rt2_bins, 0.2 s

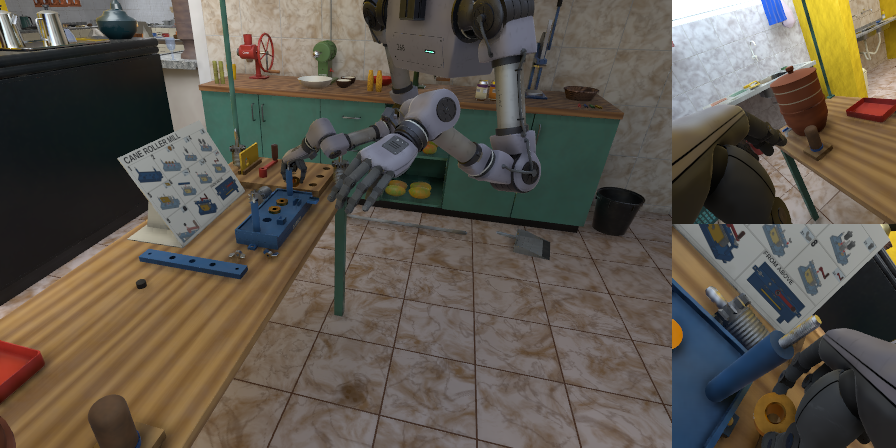R 295 -360 77, -8 -16 -98, 74 -67 5, 19, tips 13 21 124, 22 68 125, 5 44 64, -12 41 57, -27 39 52. L 457 327 324, 39 -15 -91, -86 -41 -30, 96, tips 15 12 123, 26 -105 124, 5 -106 125, -16 -106 122, -40 -102 103. Base. Camera 821 917 645, -42 -77 -48, -88 48 1

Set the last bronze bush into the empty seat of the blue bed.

0 146 124 159 135 124 137 243 128 128 128 128 128 128 128 129 128 128 128 128 128 128 128 128 128 128 128 128 128 0 128 128 128 128 128 128 128 128 128 128 128 128 128 128 128 128 128 128
